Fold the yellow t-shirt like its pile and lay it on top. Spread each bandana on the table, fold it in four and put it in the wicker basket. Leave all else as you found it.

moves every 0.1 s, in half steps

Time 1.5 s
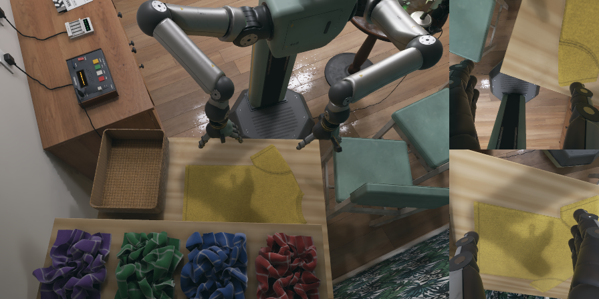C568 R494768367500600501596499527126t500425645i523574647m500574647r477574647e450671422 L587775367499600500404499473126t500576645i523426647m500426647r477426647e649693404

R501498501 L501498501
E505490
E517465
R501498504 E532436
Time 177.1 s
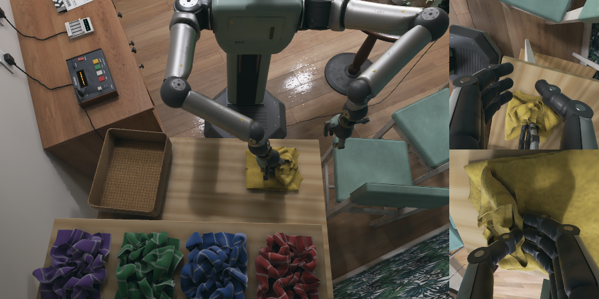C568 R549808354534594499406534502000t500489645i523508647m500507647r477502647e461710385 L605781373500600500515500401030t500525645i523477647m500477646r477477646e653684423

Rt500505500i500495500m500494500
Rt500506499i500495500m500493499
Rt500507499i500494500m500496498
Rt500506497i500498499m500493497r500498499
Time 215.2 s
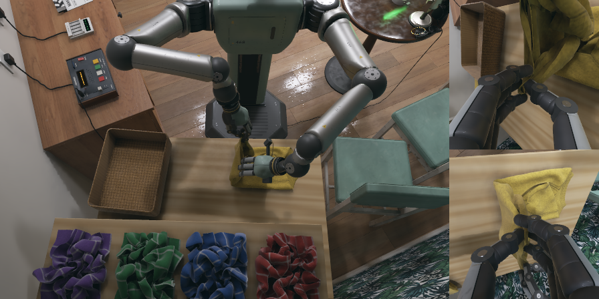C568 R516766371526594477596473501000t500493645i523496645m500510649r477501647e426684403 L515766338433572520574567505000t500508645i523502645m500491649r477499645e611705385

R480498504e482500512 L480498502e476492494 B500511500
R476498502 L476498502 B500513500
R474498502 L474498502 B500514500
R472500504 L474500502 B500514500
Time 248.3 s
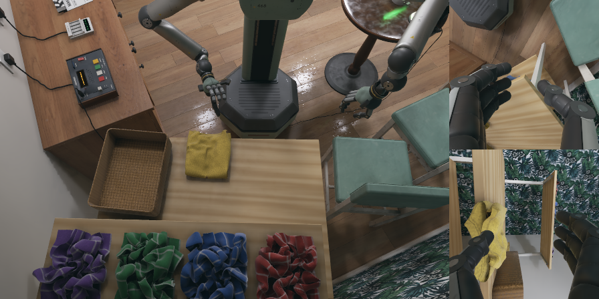C568 R490799422530490405510401514086t500447645i523551647m500551647r477551646e417759512 L625776401474596505572523434036t500528645i523474646m500474647r477474646e676690462

R474534488512530488500
R470536490512530488500e532548515
R472534490510528490500e532544523
R474530490508524492500e530538524
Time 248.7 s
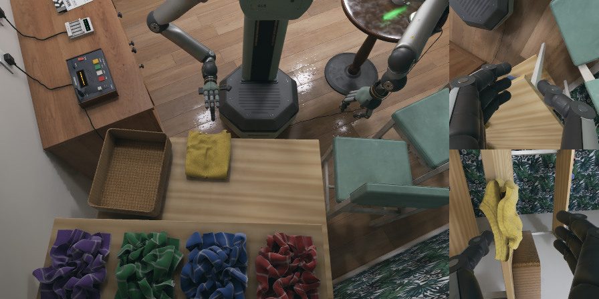C568 R483808419505497400502400503086t500447645i523551647m500551647r477551646e423768515 L625776401474596505572523434036t500528645i523474646m500474647r477474646e676690462

R480522492506518494500e524528518
R486514494504512496500e516520514
R492506498
R498502502502502500500
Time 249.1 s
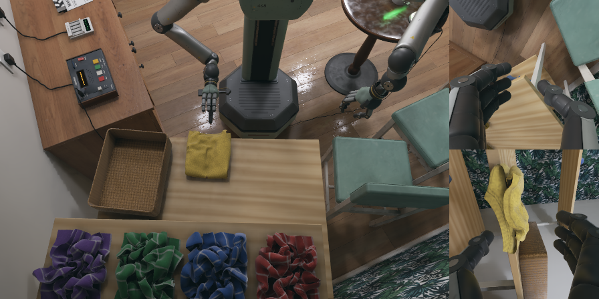C568 R480811418498500400500400500086t500447645i523551647m500551647r477551646e427773518 L625776401474596505572523434036t500528645i523474646m500474647r477474646e676690462

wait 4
R500498500
hold
R500498500
hold
hold
L500498502
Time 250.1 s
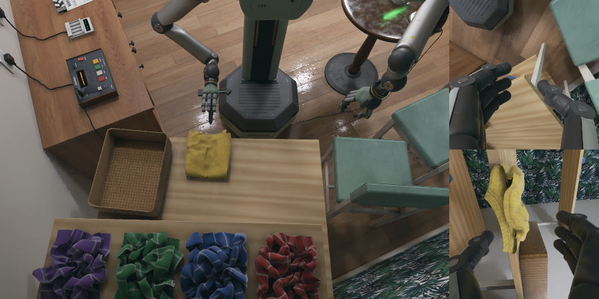C568 R480811418497500400500400500086t500447645i523551647m500551647r477551646e427773518 L625776401474596505572523434036t500528645i523474646m500474647r477474646e676690462

R500506498
R498520490
R496528480
R496528472
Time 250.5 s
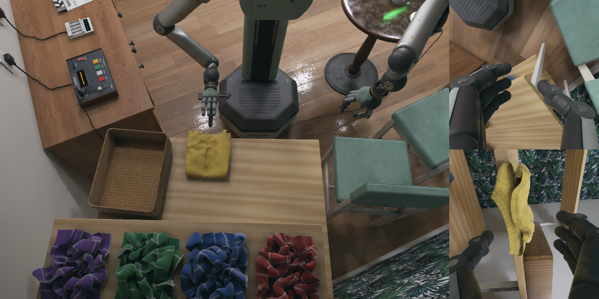C568 R480816414497500400500400500086t500447645i523551647m500551647r477551646e429775517 L625776401474596505572523434036t500528645i523474646m500474647r477474646e676690462

R497520466
R497508462
R497504458500500500500
R497500454
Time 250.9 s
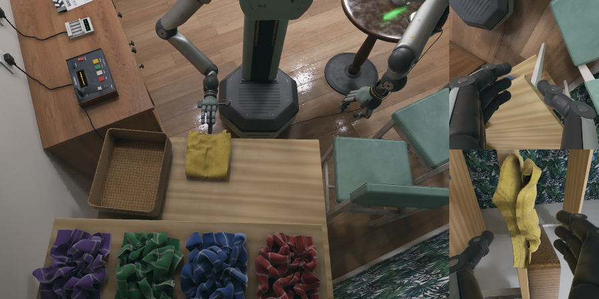C568 R479818407497500400500400500086t500447645i523551647m500551647r477551646e431777513 L625776401474596505572523434036t500528645i523474646m500474647r477474646e676690462

R497498454
R497498458
R500498472
hold
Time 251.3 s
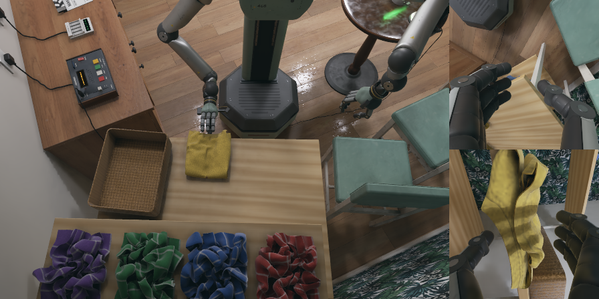C568 R479818397497500400500400500086t500447645i523551647m500551647r477551646e433779509 L625776401474596505572523434036t500528645i523474646m500474647r477474646e676690462

R500498500
hold
hold
R500498494
R500500486
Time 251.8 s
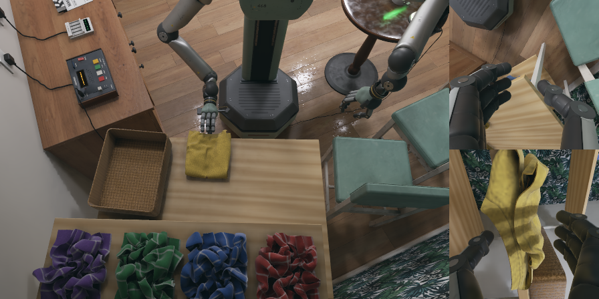C568 R479818397497500400500400500086t500447645i523551647m500551647r477551646e433779509 L625776401474596505572523434036t500528645i523474646m500474647r477474646e676690462

R500502480
R500504476e508504480
R498506476e508504478
R498508478
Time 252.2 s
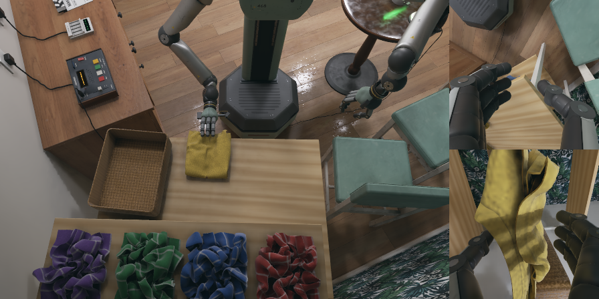C568 R478819391497500400500400500086t500447645i523551647m500551647r477551646e435780505 L625776401474596505572523434036t500528645i523474646m500474647r477474646e676690462

R500512480
R500516482
R500520488
R500522494
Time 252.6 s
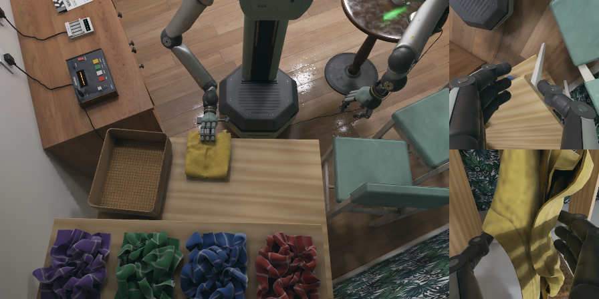C568 R478823387497500400500400500086t500447645i523551647m500551647r477551646e437782503 L625776401474596505572523434036t500528645i523474646m500474647r477474646e676690462

R500520498
R500514500
R500508506
R500502510
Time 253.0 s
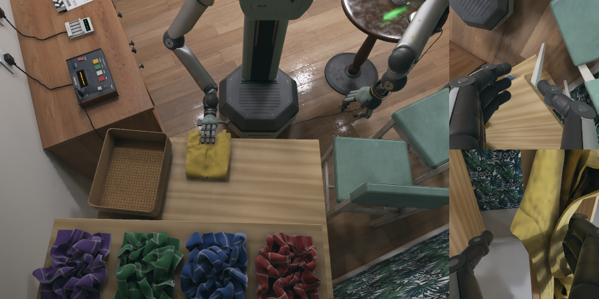C568 R478827387497500400500400500086t500447645i523551647m500551647r477552646e439783503 L625776401474596505572523434036t500528645i523474646m500474647r477474646e676690462

R500500514
R498500516
R498500516
R498498514
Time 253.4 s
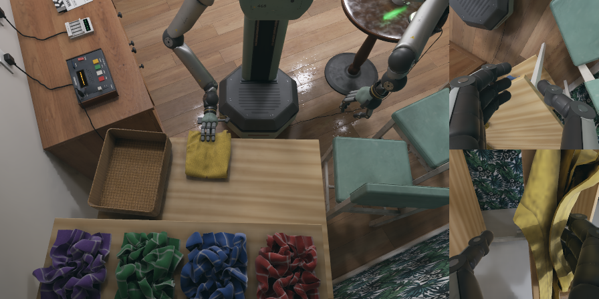C568 R478827390497500400500400500086t500447645i523551647m500551647r477552646e439783504 L625776401474596505572523434036t500528645i523474646m500474647r477474646e676690462

R500498514r500498500
R500500512
hold
hold
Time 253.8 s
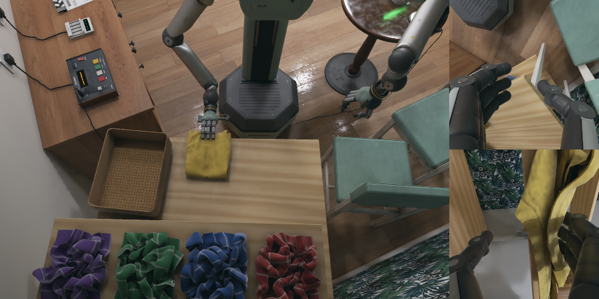C568 R478827392497500400500400500086t500447645i523551647m500551647r477551646e438783506 L625776401474596505572523434036t500528645i523474646m500474647r477474646e676690462

hold
R500498502
R500496504t500503500i500497500m500497500r500496500
R500492510t500505500i500495500m500495500r500494500
R498488514i500495500m500495500
R500490516i500495500m500495500r500495500
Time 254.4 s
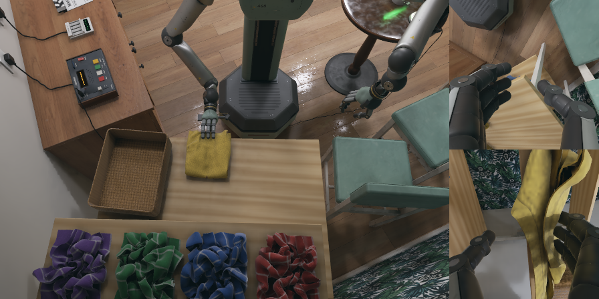C568 R478826394497500400500400500079t500450645i523547647m500547647r477547646e437782507 L625776401474596505572523434036t500528645i523474646m500474647r477474646e676690462

R500492518t500502500i500495500m500495500r500495500
R498492518t500502500i500495500m500495500r500495500
R500492516t500503500i500495500m500495500r500495500
R500494514t500504500i500495500m500495500r500495500
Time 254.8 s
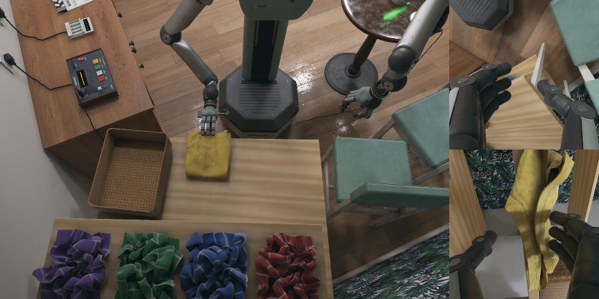C568 R479824397497500400500400500072t500452645i523542647m500542647r477542646e436781509 L625776401474596505572523434036t500528645i523474646m500474647r477474646e676690462

R500492512t500504500i500495500m500495500r500495500
R500492506t500504500i500495500m500495500r500495500
R500494502t500505500i500495500m500495500r500495500
R500492502t500505500i500495500m500495500r500495500
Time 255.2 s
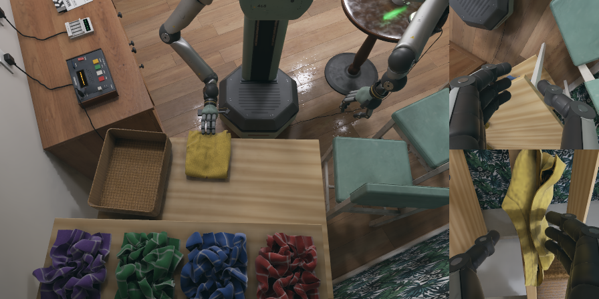C568 R479823398497500400500400500062t500457645i523537647m500536647r477536646e435781509 L625776401474596505572523434036t500528645i523474646m500474647r477474646e676690462

R500492502t500505500i500495500m500495500r500495500
R498492502t500505500i500495500m500495500r500495500
R498492502t500505500i500495500m500495500r500495500
R500494502t500505500i500495500m500495500r500495500
